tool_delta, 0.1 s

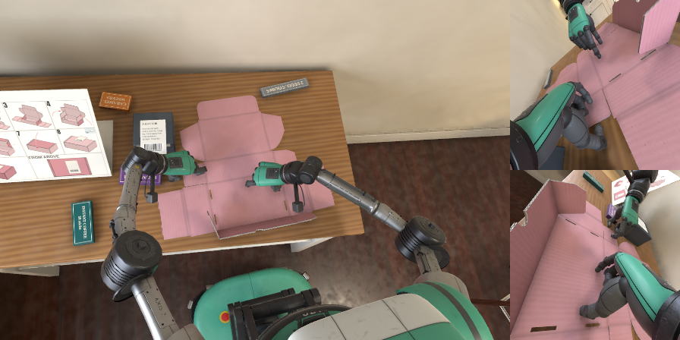R 158 1089 312, -1 100 2, -99 -1 12, 52, tips 15 -1 124, 14 89 125, 6 44 66, -10 42 58, -22 41 53. L -73 1105 343, 13 99 4, -96 14 -25, 29, tips 17 -17 107, 16 -77 107, 6 -44 74, -10 -40 66, -21 -39 60. Base. Camera 1105, 12 94 32, 99 -13 0

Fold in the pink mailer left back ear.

R501495521500501500485t500508501i501495501m500500500r500500500l500500500 L498501505500500500501t500500500i500500500m500500500r500500500l501500500 B500500500
